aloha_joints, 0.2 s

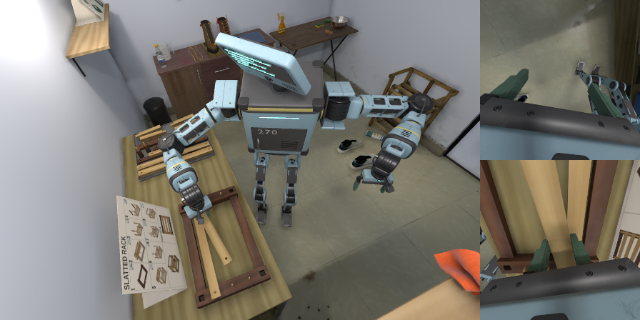R joints 77 53 -68 98 73 -92 1, 481 -324 123, 0 -1 -100, 65 -76 1, 38. L joints 115 101 -116 134 -103 79 -145, 261 435 136, 0 0 -100, 0 -100 0, 110. Torso joints 484. Base. Camera 890 7 1084, -61 -17 -77, -15 98 -9
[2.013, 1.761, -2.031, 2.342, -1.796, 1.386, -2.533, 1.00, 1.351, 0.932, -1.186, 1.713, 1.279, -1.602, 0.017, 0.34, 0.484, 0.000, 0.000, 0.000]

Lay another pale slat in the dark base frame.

[2.010, 1.760, -2.035, 2.341, -1.797, 1.383, -2.533, 1.00, 1.381, 0.762, -1.196, 1.573, 1.236, -1.620, 0.171, 0.00, 0.485, 0.000, 0.000, 0.000]
